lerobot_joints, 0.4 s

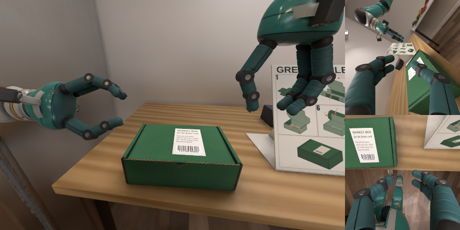R joints 99 57 -76 109 -80 87 -22, 421 -125 208, 0 -1 -100, 8 -100 1, 40, tips 0 -29 145, 12 28 147, -12 28 147. L joints 74 81 -101 106 -151 -53 -115, 404 151 192, 12 -99 -2, -46 -3 -89, 35, tips 0 27 146, 12 -25 147, -12 -25 147. Torso joints 480. Base. Head 8 23. Camera 200 13 271, 91 13 -39, 14 -99 0
{"right_j1.pos": 98.9, "right_j2.pos": 57.1, "right_j3.pos": -76.3, "right_j4.pos": 109.3, "right_j5.pos": -80.3, "right_j6.pos": 87.4, "right_j7.pos": -21.8, "right_grip.pos": 32, "right_thumb_x.pos": 0.0, "right_thumb_y.pos": -29.3, "right_thumb_z.pos": 145.5, "right_index_x.pos": 11.5, "right_index_y.pos": 28.2, "right_index_z.pos": 146.8, "right_middle_x.pos": -11.5, "right_middle_y.pos": 27.8, "right_middle_z.pos": 146.9, "left_j1.pos": 73.9, "left_j2.pos": 80.9, "left_j3.pos": -100.8, "left_j4.pos": 106.1, "left_j5.pos": -150.7, "left_j6.pos": -52.8, "left_j7.pos": -115.2, "left_grip.pos": 28, "left_thumb_x.pos": 0.0, "left_thumb_y.pos": 26.6, "left_thumb_z.pos": 145.5, "left_index_x.pos": 11.5, "left_index_y.pos": -25.0, "left_index_z.pos": 146.8, "left_middle_x.pos": -11.5, "left_middle_y.pos": -25.4, "left_middle_z.pos": 146.5, "t1.pos": 479.9, "forward.pos": 0.0, "left.pos": 0.0, "turn_left.pos": 0.0, "pan.pos": 8.0, "tilt.pos": 23.0}

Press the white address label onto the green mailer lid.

{"done": true}
